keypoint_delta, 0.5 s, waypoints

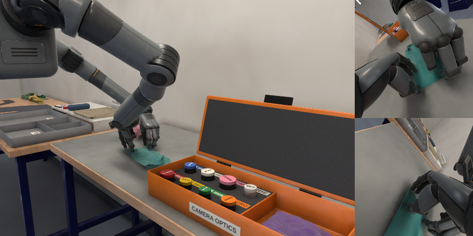R -205 370 1146, 17 97 15, -51 -4 86, 40, tips 17 18 124, 26 75 124, 6 75 125, -13 40 67. L -130 373 1187, -1 100 -5, -50 4 87, 40, tips 17 -19 124, 26 -75 124, 6 -75 124, -13 -41 67. Camera 397, 0 21 98, 100 0 0

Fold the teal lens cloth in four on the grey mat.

R501510500501499497497499505t500500500i500500500m500500500r500500499 L500508500503500495499500503t500499500i500500500m500500500r500500500
